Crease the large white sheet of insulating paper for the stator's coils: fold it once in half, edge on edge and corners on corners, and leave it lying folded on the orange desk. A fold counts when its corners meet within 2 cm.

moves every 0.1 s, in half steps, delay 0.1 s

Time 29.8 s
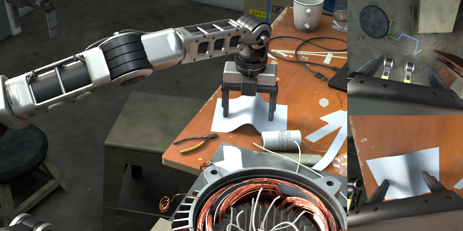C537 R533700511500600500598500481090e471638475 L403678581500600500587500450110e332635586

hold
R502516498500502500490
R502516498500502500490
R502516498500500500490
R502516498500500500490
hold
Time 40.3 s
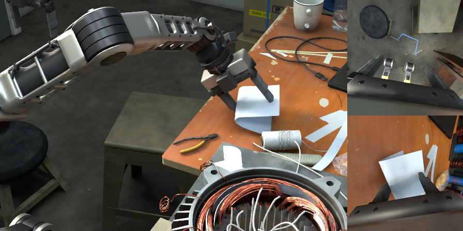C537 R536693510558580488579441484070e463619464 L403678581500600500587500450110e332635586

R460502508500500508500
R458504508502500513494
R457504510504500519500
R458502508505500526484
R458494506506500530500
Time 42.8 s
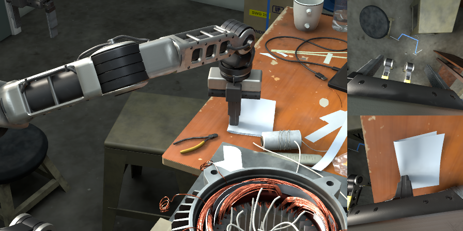C537 R524700505501600500598499482000e470633460 L403678581500600500587500450110e332635586

R500518498
R500504498e497494504
R499488496
R498476489
R496472481
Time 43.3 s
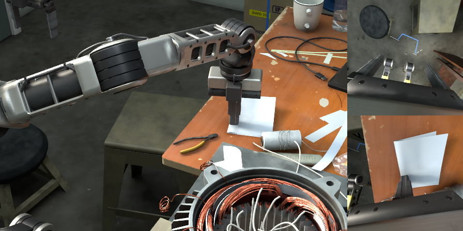C537 R524698504500600500598500482000e469632459 L403678581500600500587500450110e332635586

R495486473
R495504473
R497516483
R499524494
R500528498
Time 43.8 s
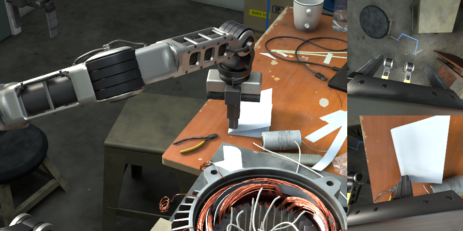C537 R523698499500600500598500482000e468632453 L403678581500600500587500450110e332635586

R500528500
R498520500
R498518500
R498502500
R500484502
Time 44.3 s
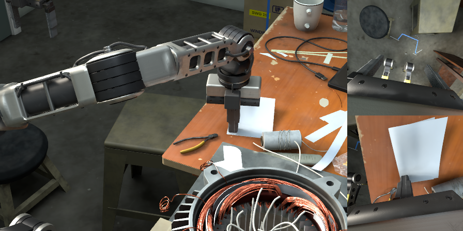C537 R523700499501600500598499482000e469633453 L403678581500600500587500450110e332635586

R504466519
R507456538
R510470561
R514486574
R513506568
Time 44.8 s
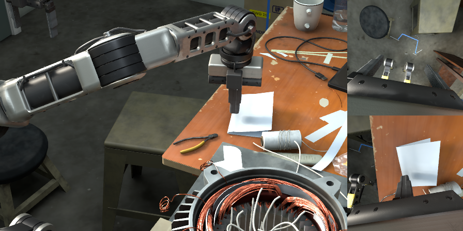C537 R526693511500600500598500482000e469631467 L403678581500600500587500450110e332635586

R509522549
R505532526
R502536509
R500534500
R500530500
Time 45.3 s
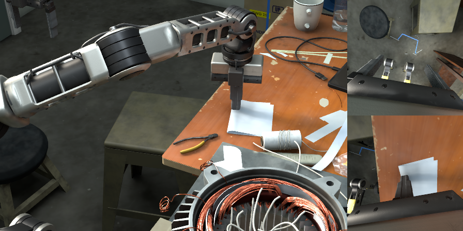C537 R527700518500600500598500482000e470635474 L403678581500600500587500450110e332635586

R500520500
R500518500500500502500
R500504500
R500488500
R502476511
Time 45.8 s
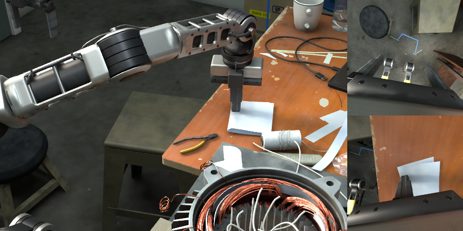C537 R527700518500600500598500482000e470635474 L403678581500600500587500450110e332635586

R504472521
R505488527
R505504527
R503516517
R503524505
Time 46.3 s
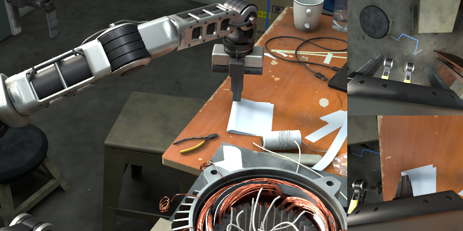C537 R528697524500600500598500482000e469636481 L403678581500600500587500450110e332635586

R502528500
R500526500
R500520500
hold
hold
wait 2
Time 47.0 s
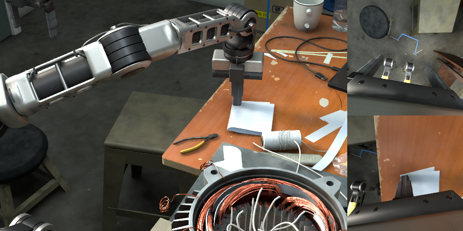C537 R528700524501600500598499482000e470638482 L403678580500600500587500450110e332635586

R500500500
R498474500500500502536
R494436499
R488408498500500500540e482456500
R478404496500500500540e482448490
R467406491500500500540e481446474
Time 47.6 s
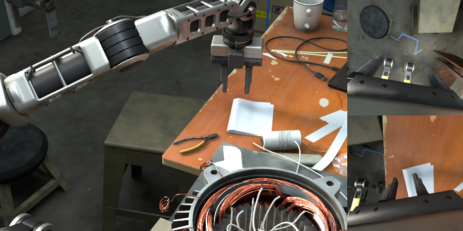C537 R527689524500600500598500482040e468633482 L403678581500600500587500450110e332635586

R454414487500500500540
R448426485
R466456489
hold
hold
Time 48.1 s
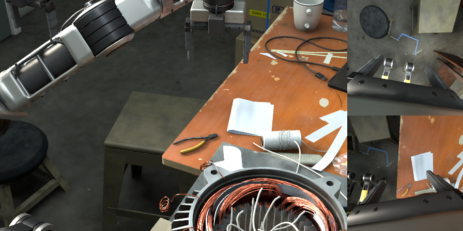C537 R516668521501600500598499482109e463620472 L403678581500600500587500450110e332635586

hold
hold
hold
hold
hold
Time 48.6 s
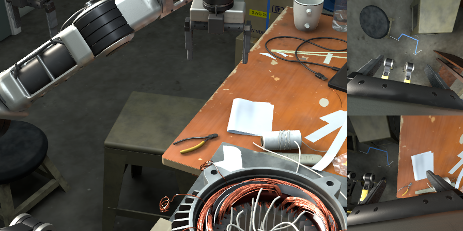C537 R516668521500600500598500482109e463620472 L403678581500600500587500450110e332635586

hold
hold
hold
hold
hold
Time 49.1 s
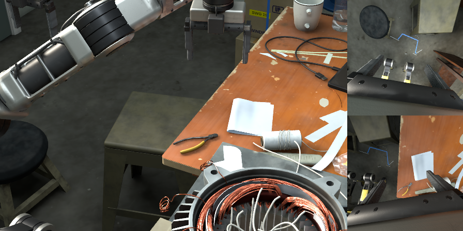C537 R516668521500600500598500482109e463620472 L403678581500600500587500450110e332635586

done
